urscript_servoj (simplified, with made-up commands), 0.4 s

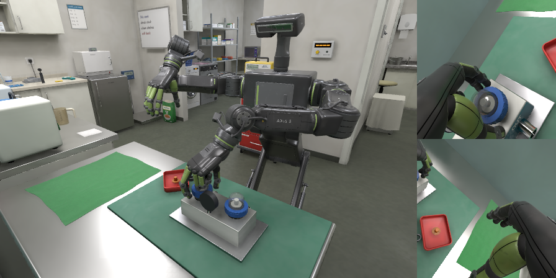R joints 96 55 -61 107 -106 98 -133, 493 -255 1079, 0 0 -100, 100 0 0, 96, tips 15 -12 123, 21 106 124, 4 106 125, -13 107 122, -28 104 102. L joints 88 11 -81 62 73 -61 17, 633 -25 915, 0 1 -100, -81 58 0, 67, tips 16 -6 125, 24 -88 125, 6 -88 125, -9 -40 63, -22 -39 58. Torso joints 331. Camera 1070 269 1289, -78 -48 -39, -52 85 -2
right: servoj([1.6746, 0.9516, -1.0570, 1.8633, -1.8481, 1.7104, -2.3297])
right: rq_move(0)
right: set_thumb([0.015, -0.012, 0.123])
right: set_index([0.021, 0.106, 0.124])
right: set_middle([0.004, 0.106, 0.125])
right: set_ring([-0.013, 0.107, 0.122])
right: set_little([-0.028, 0.104, 0.102])
left: servoj([1.5345, 0.1946, -1.4161, 1.0904, 1.2821, -1.0654, 0.3040])
left: rq_move(77)
left: set_thumb([0.016, -0.006, 0.125])
left: set_index([0.024, -0.088, 0.125])
left: set_middle([0.006, -0.088, 0.125])
left: set_ring([-0.009, -0.040, 0.063])
left: set_little([-0.022, -0.039, 0.058])
set_torso([0.331])

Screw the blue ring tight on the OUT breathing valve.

right: servoj([1.6749, 0.9496, -1.0577, 1.8623, -1.8492, 1.7111, -2.3288])
left: servoj([1.5809, 0.0931, -1.5060, 1.1192, 0.9815, -1.3121, 1.0968])
left: rq_move(109)
left: set_thumb([0.015, -0.012, 0.125])
left: set_index([0.024, -0.081, 0.125])
left: set_middle([0.006, -0.081, 0.125])
left: set_ring([-0.010, -0.040, 0.066])
left: set_little([-0.021, -0.039, 0.058])
